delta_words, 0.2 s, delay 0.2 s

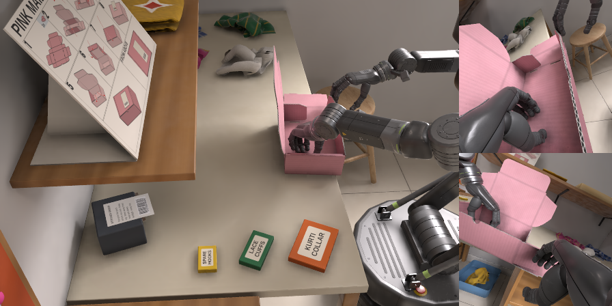R 353 913 1270, -45 86 -26, -89 -45 6, 49, tips 15 15 124, 21 79 125, 4 79 125, -12 80 122, -27 82 109. L 214 933 1056, 0 100 0, 38 0 -93, 32, tips 16 -23 124, 21 -70 125, 4 -70 125, -13 -70 122, -27 -71 109. Base. Camera 1750, -2 66 75, 100 2 0

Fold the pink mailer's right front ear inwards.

R left 50 up 7 near 20 tipaway 4 cw 2 tipright 13 open 1t500500500i500501500m500500500r500500500l500500500 L right 3 down 15 near 1 tipaway 0 close 15t499491498i500503499m500502499r500500500l500500500 B500500500
